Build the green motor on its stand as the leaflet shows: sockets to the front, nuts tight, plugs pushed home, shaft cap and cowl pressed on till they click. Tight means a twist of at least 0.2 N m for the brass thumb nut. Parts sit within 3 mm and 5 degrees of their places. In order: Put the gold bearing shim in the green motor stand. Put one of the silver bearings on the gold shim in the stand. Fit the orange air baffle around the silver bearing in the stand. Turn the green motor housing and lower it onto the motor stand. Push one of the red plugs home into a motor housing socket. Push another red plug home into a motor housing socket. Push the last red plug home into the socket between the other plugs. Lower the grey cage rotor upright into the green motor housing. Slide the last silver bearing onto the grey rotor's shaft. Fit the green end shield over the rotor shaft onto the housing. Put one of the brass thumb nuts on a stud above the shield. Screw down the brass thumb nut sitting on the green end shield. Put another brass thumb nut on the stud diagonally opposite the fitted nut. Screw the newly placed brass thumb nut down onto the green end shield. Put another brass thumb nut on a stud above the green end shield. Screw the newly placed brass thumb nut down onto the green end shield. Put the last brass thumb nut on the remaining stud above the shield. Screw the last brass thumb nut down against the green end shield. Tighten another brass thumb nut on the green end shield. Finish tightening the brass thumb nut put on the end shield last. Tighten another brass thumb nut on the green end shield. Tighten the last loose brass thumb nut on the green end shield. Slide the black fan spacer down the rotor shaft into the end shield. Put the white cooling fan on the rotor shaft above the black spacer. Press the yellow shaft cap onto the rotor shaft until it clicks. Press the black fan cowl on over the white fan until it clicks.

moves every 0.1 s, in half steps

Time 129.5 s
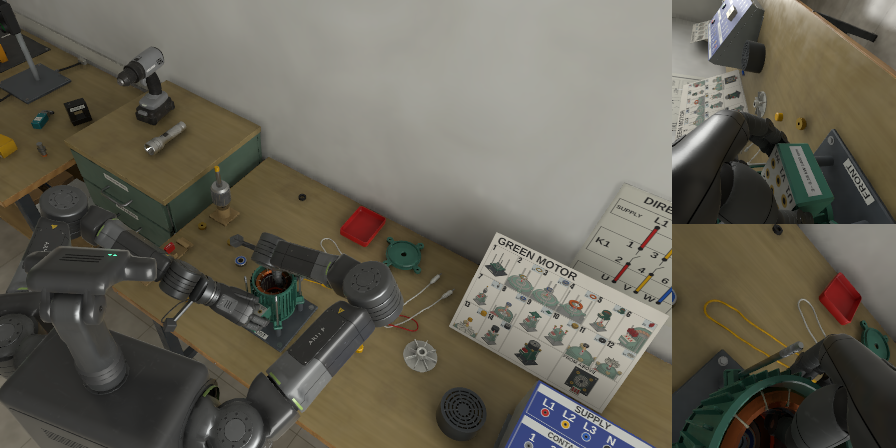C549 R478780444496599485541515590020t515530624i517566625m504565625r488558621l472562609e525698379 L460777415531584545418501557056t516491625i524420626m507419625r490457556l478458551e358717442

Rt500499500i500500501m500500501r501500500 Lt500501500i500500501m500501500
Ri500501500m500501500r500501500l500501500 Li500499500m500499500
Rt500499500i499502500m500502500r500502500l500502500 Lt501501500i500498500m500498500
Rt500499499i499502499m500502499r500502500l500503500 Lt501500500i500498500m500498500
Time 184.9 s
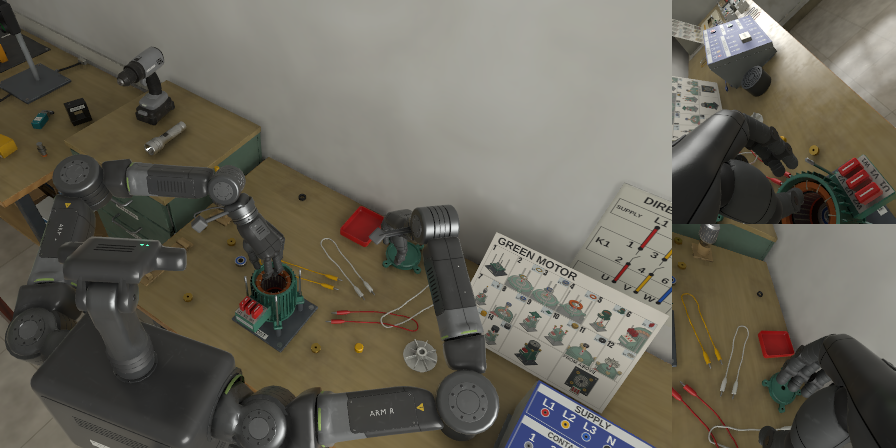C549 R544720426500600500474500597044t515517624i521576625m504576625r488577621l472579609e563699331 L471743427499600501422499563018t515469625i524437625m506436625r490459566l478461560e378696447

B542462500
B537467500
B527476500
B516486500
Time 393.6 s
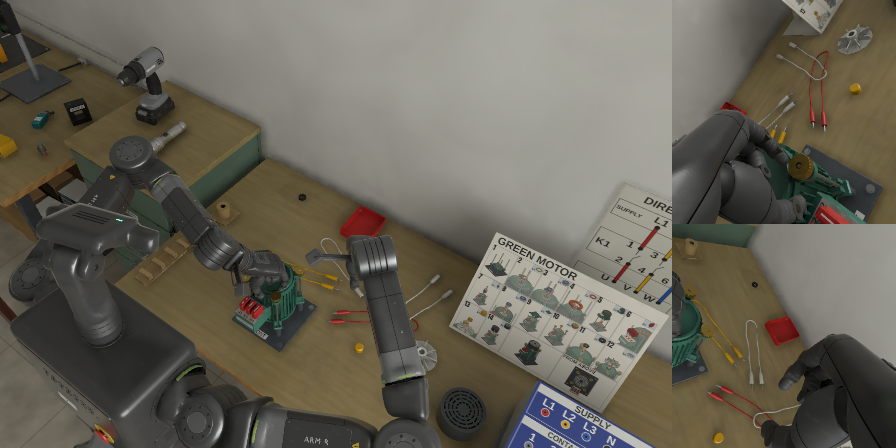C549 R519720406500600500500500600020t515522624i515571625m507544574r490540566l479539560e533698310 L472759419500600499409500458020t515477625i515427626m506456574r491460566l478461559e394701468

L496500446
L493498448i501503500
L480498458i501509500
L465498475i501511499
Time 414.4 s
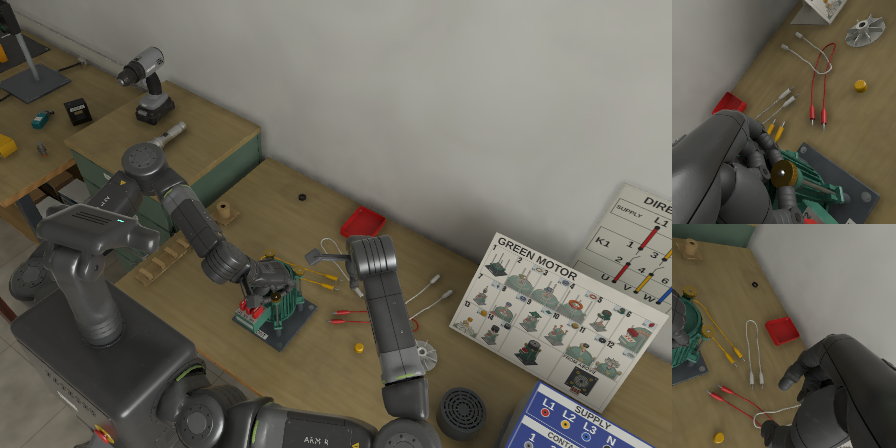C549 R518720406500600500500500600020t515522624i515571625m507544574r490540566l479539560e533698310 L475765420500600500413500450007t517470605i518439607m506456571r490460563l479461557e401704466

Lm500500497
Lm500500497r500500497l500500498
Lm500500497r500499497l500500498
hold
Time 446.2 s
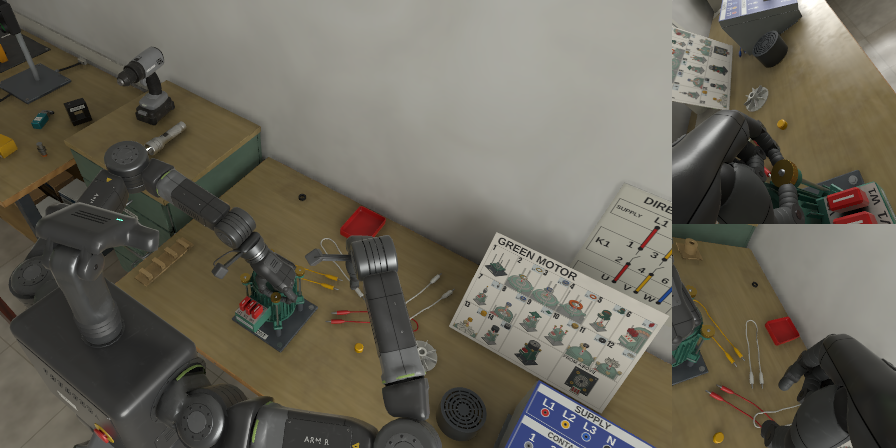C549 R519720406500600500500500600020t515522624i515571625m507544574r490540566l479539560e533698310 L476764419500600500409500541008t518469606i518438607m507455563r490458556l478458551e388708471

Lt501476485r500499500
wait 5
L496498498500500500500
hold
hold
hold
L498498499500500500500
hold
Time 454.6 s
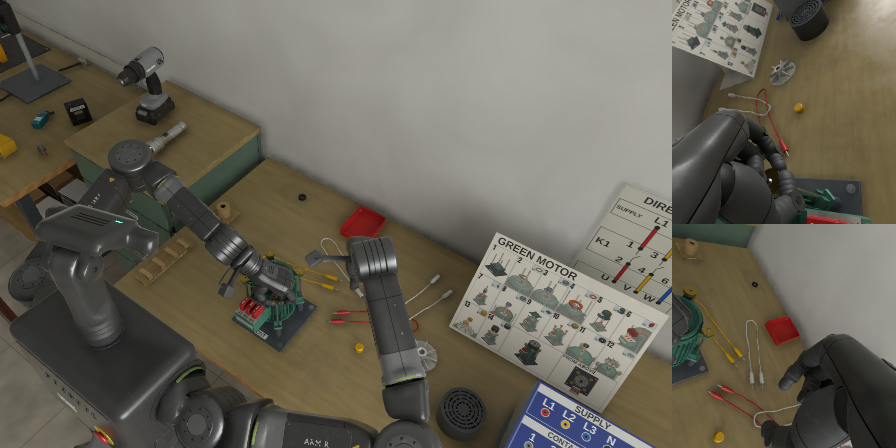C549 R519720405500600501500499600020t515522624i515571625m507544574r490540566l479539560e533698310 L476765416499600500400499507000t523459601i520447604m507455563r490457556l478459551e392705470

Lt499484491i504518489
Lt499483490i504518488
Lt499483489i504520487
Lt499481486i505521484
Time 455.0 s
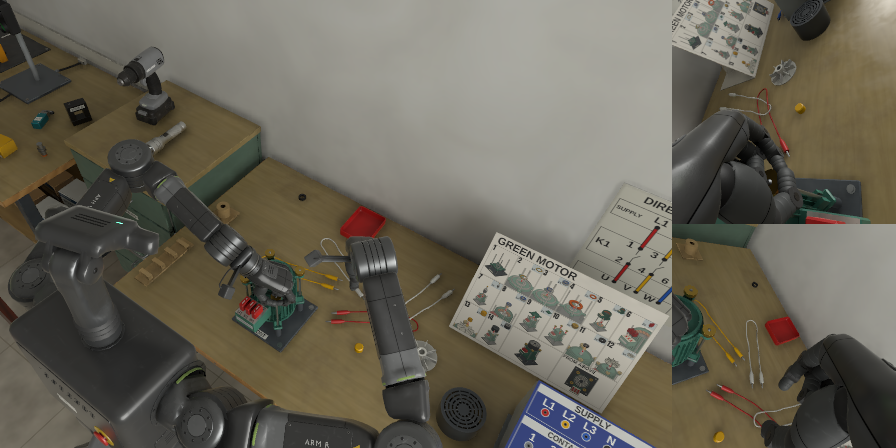C549 R518720406500600501500499600020t515522624i515571625m507544574r490540566l479539560e533697310 L476765415500600500400500507000t523457604i519447606m507455563r490457556l478459551e392705470

L498500504500500500500i505522484
Lt499480485i505523483
Lt499479484
Lt500478483i506523481
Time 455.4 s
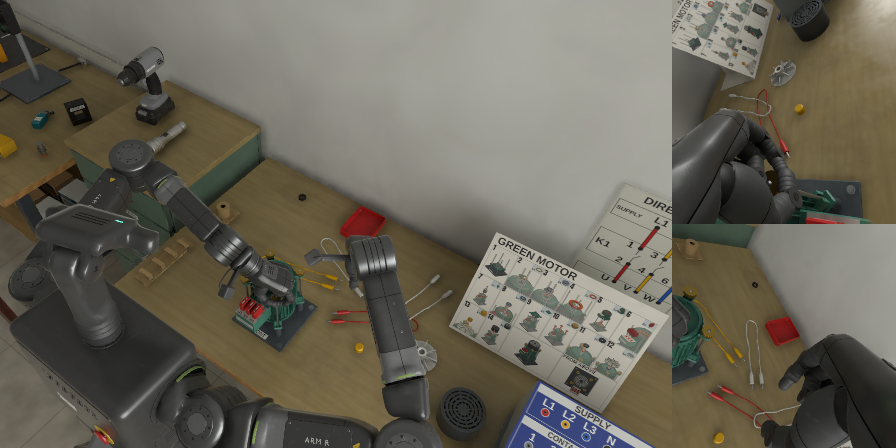C549 R518720406500600500500500600020t515522624i515571625m507544574r490540566l479539560e533697310 L476764415500600501400500508000t522457605i519449607m507455563r490457556l478459551e392705470

hold
L497498501500500500500t500478482
hold
hold
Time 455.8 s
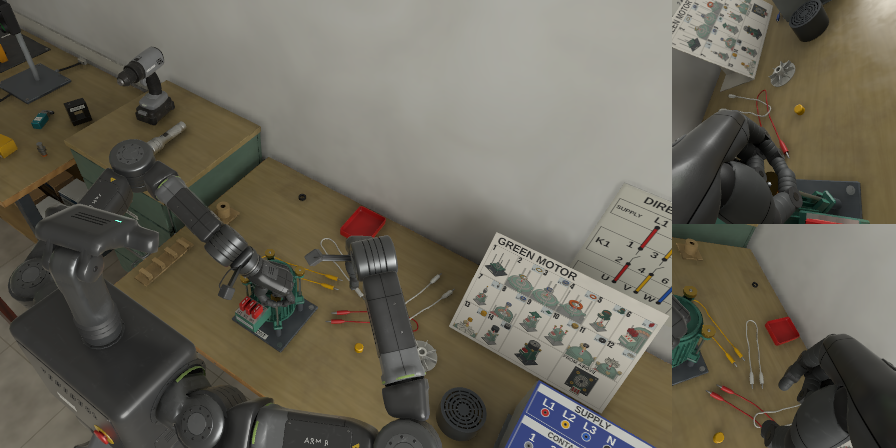C549 R518720406500600500500500600020t515522624i515571625m507544574r490540566l479539560e533698310 L476764415500600501400500508000t522457605i519449607m507455563r490457556l478459551e393705469

Lt500479481i506522480
L498498499i506521480
Lt500480481
Li505520480
Lt500481481
Lt501482482i505519481
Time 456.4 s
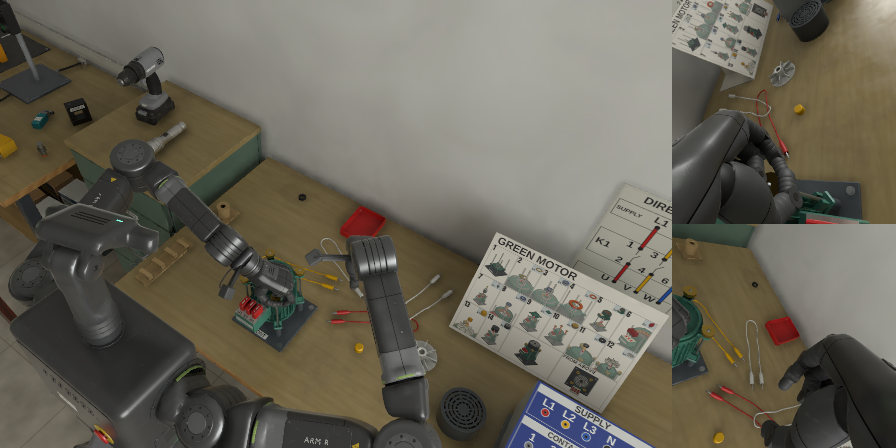C549 R519720406500600500500500600020t515522624i515571625m507544574r490540566l479539560e533698310 L476764415500600501400499508000t523458604i520449606m507455563r490457556l478459551e393705469

Lt500487487i504513486m500500501r500500501
Lt498502497i500496497m500500502r500501504l500500503
Lt496519502i497478502m500501507r500502508l501502507
Lt496525503i497474504r500501505l500502505
Lt496522504i497480504m499500506
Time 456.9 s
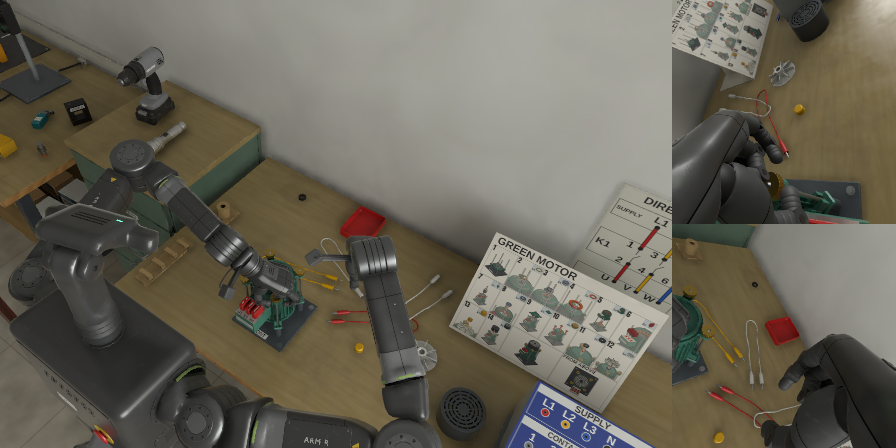C549 R518720406500600500500500600020t515522624i515571625m507544574r490540566l479539560e533698310 L476764415500600501400499508020t519477605i517428608m507456569r490459562l478461557e393705469

Lt497509501i499493501m499500506r500500502l500500502
Lt498501500
Lt499498500i500502500r500500502
Lt500498500i500502499r500500502l501500501
Lt500498500i500502499
Lr500501501
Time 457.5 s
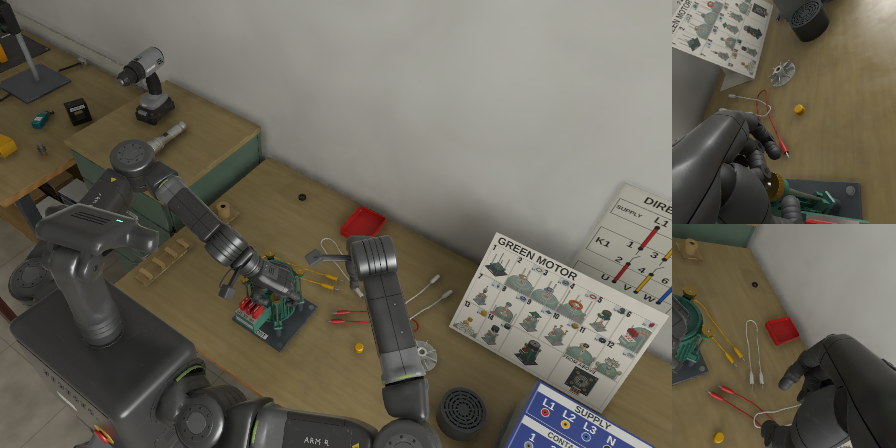C549 R519720406500600500500500600020t515522624i515571625m507544574r490540566l479539560e533698310 L476764415500600501400499508023t517479606i516427608m506456575r490460566l479461559e393705469

Li500501500
Lt500499500i500501500
Li500501500
hold
Lt500499500i500501500
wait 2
L497500512500470500500
L495500522500442500500
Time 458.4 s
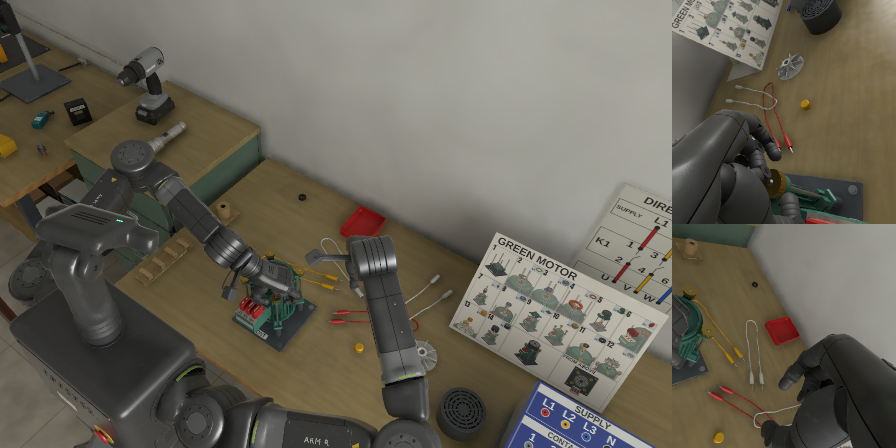C549 R518720406500600500500500600020t515522624i515571625m507544574r490540566l479539560e533698310 L476765417499600500400499494021t517478606i517428608m506456575r490460566l479461559e393705469

L494498517501430498500
L496498509501436498500
L495498515501458498500e517490492
L494500528
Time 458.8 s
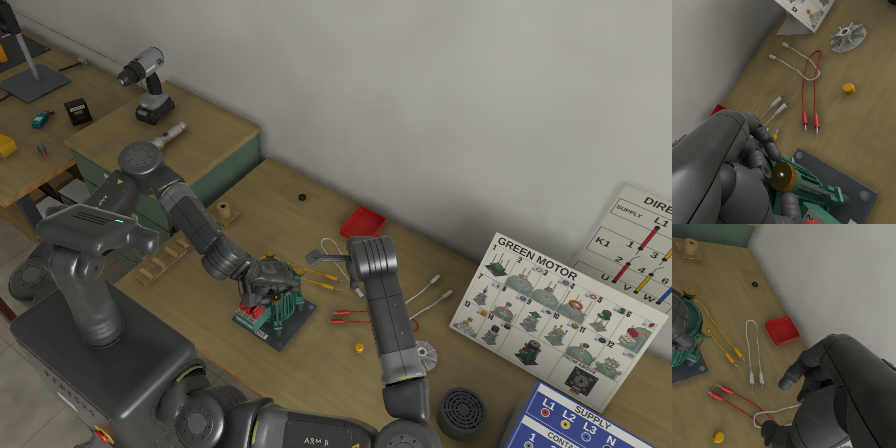C549 R519720406500600500500500600020t515522624i515571625m507544574r490540566l479539560e533698310 L475765420500600500409500459021t517478606i517428608m506456575r490460566l479461559e398704467

L493498525500498500500
hold
Ll499500501
L496498509498498499500
L495498506
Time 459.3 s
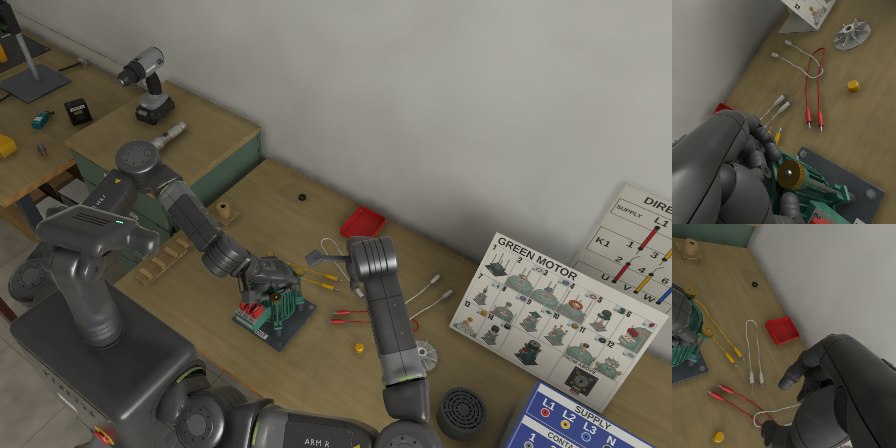C549 R519720406500600500500500600020t515522624i515571625m507544574r490540566l479539560e533698310 L475765421500600501409500459020t517478606i517428608m506456575r490460566l479461559e397704468

L496498498
L497498492
L496498494l499501501
hold
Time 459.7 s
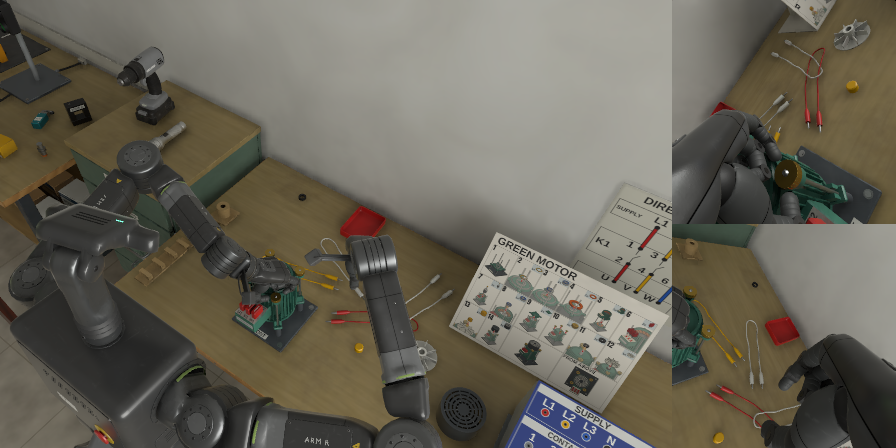C549 R518720406500600500500500600020t515522624i515571625m507544574r490540566l479539560e533698310 L475765420500600500409500458020t517478606i517428608m506456575r490460566l479461560e398704467

hold
L499496493
L499496488l499500500
hold
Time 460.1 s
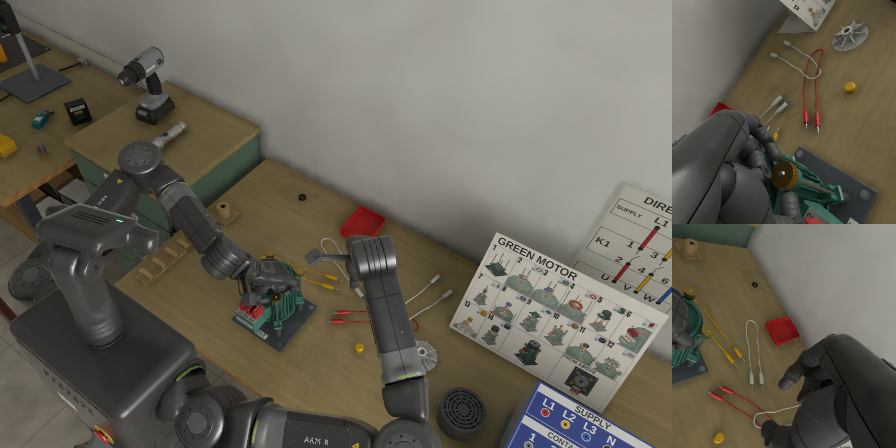C549 R518720406500600500500500600020t515522624i515571625m507544574r490540566l479539560e533698310 L475764419500600500409500458020t517478606i517428608m506456575r490460566l478462560e398704467

Ll500500499
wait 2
Lt501496500i501505500l501499500
hold
Lt500496500i500505500
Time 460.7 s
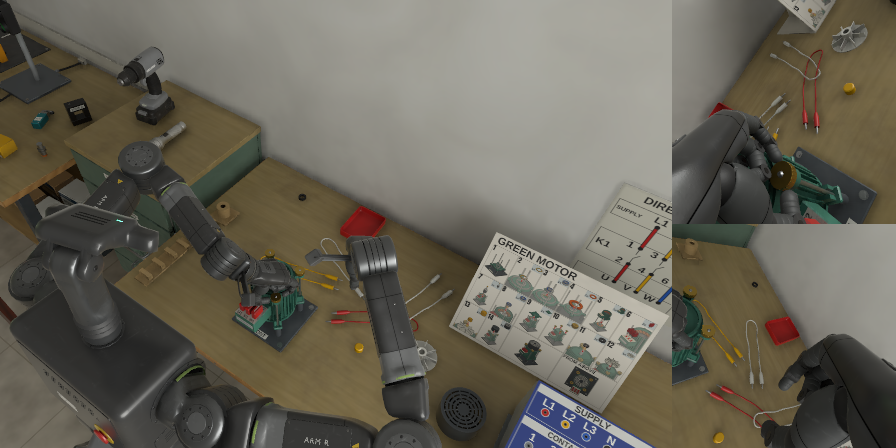C549 R518720406500600500500500600020t515522624i515571625m507544574r490540566l479539560e533698310 L475764419500600500409500458016t517475606i517432608m506456575r490460566l479461560e399704467

Li500505500
Lt500498500i501505500
Lt500498500i501505500
Li500501499
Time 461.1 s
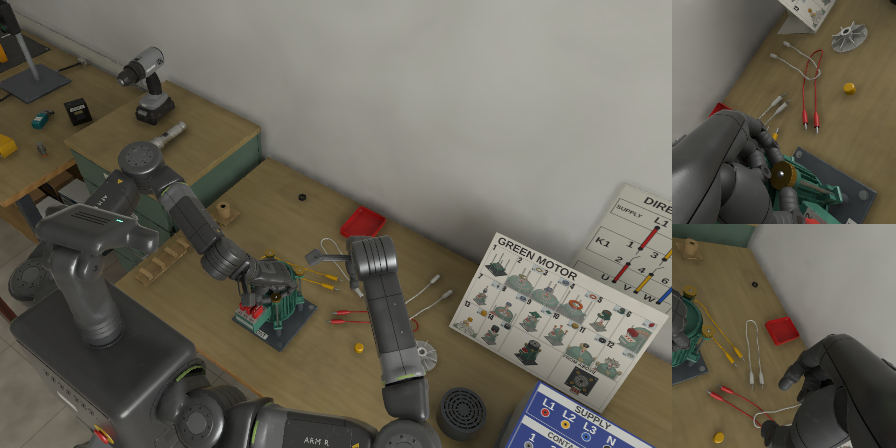C549 R519720406500600500500500600020t515522624i515571625m507544574r490540566l479539560e533698310 L475764419500600500409500458011t517473606i518436608m506457575r490460566l479461560e399704467

Lt500492497i501509495m500500498r500499499l500500499
Lt502482492i504518489m501500497r500500497l500500497
Lt503475486i505524484
Lt503476487m500500497r500500497l501500497
Lt503474486i505524485m500500497r500500497l501499498
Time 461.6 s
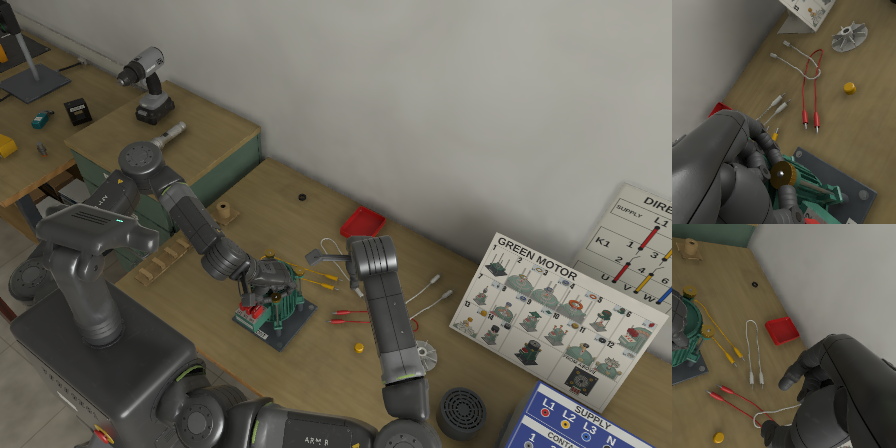C549 R519720406500600500500500600020t515522624i515571625m507544574r490540566l479539560e533698310 L475765419500600500409500458008t518470605i518438607m507457571r490460563l479461557e399704467

Lm500500497l501499498
Lm500500497r500500497l500500498
Lm500500497l500500498
hold
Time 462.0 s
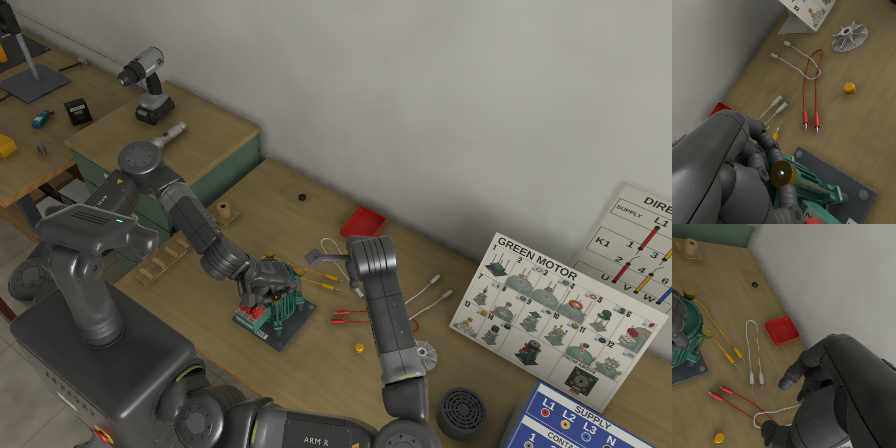C549 R518720406500600500500500600020t515522624i515571625m507544574r490540566l479539560e533698310 L475764419500600500409500458008t518470606i518438608m506457567r490460559l479460554e399704467

L498498499500508500500i505525484m500500497r500499498l500499498
L500498500500520500500
L500498500500530500500
L500498500500532500500m500499498r500499498l500499498
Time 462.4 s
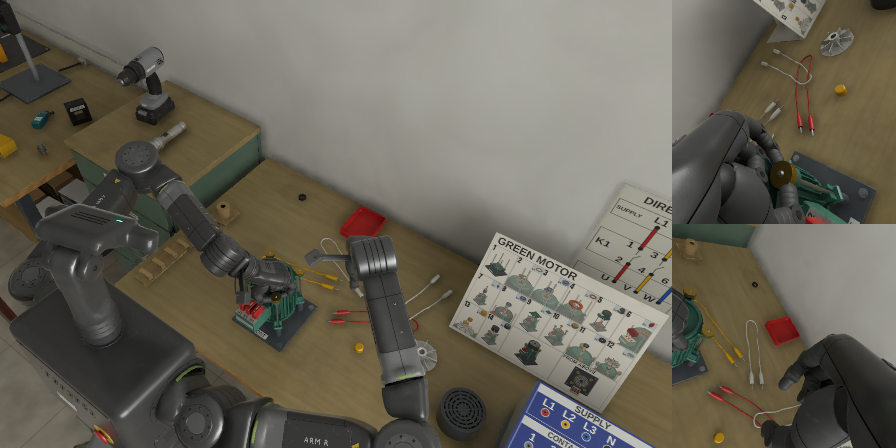C549 R518720406500600500500500600020t515522624i515571625m507544574r490540566l479539560e533698310 L475764419500600500405500469008t519470606i518438608m506457564r490459558l478459552e396704468

L500498500500534500500
L501498498500534500500
L498498499500494500500t499475484i506525483r499498499
hold
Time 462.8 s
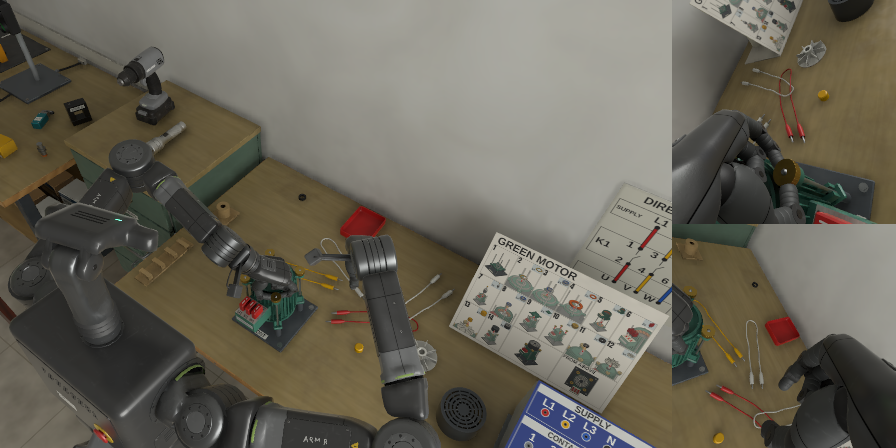C549 R518720407500600500500500600020t515522624i515571625m507544574r490540566l479539560e533698310 L475764420500600500402500482007t518469606i518439608m506456563r490458556l478458551e393705469

L499498493500488500500
hold
hold
hold
hold
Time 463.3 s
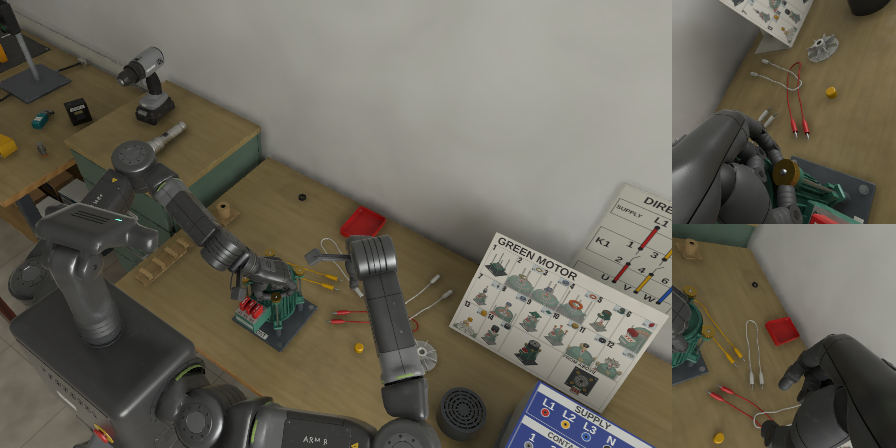C549 R518720406500600500500500600020t515522624i515571625m507544574r490540566l479539560e533698310 L475764420500600500403500477007t517469606i518439608m506456563r490457555l478458550e394705469

L500498496500514500500
L500498496500528500500
L501498494500536500500
L501498494500538500500e488496503
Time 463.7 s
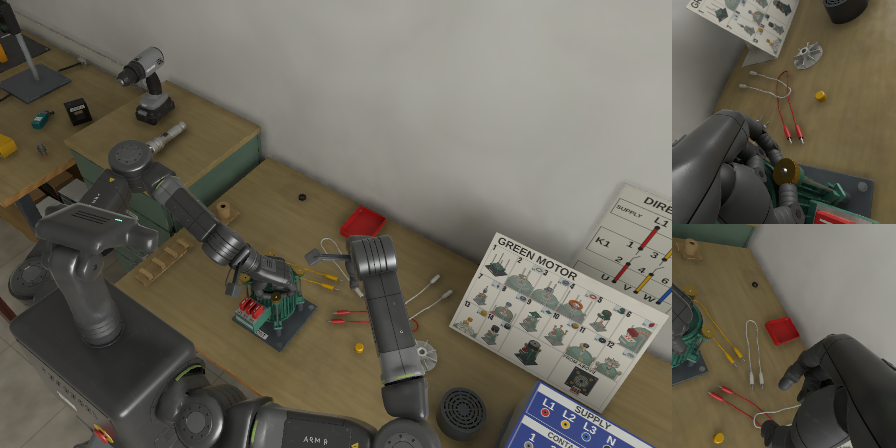C549 R518720407500600500500500600020t515522624i515571625m507544574r490540566l479539560e533698310 L475764420500600500400500492007t519469606i518438608m506456563r490457555l478458550e391706470

L499498493500538500500
L497498497500488500500e504506500
hold
Lt504478487i505522485m500499500
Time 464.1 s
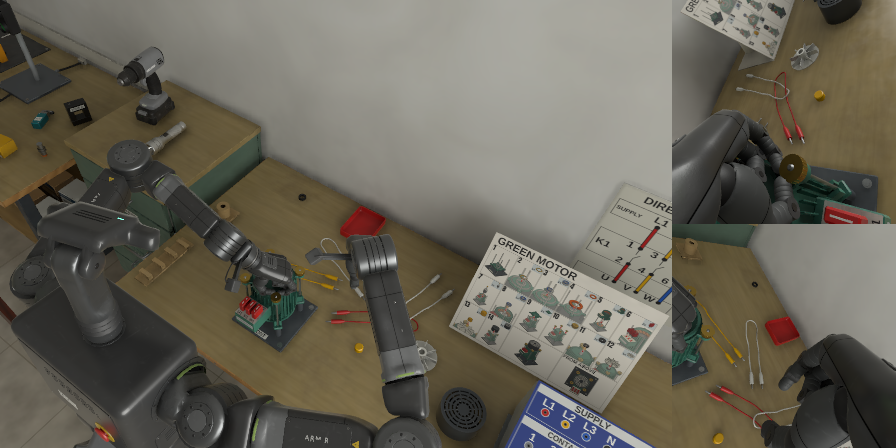C549 R519720407500600500500500600020t515522624i515571625m507544574r490540566l479539560e533698310 L475765422500600500400500493000t517463603i519445604m506456563r490457555l478458550e390707471

Li504519488
hold
hold
hold
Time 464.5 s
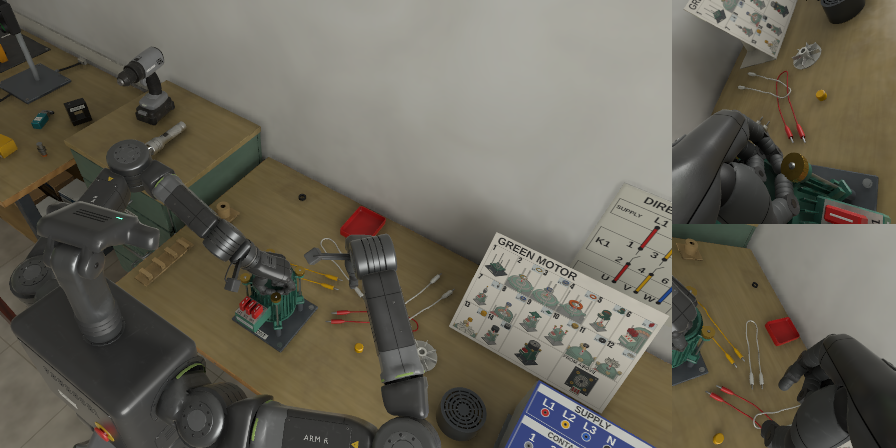C549 R518720407500600500500500600020t515522624i515571625m507544574r490540566l479539560e533698310 L475765422500600499400500492000t518460604i519446606m506455563r490457555l478458550e390707471

hold
L500498496500500500500i505519486
hold
Lt502480486i505521485
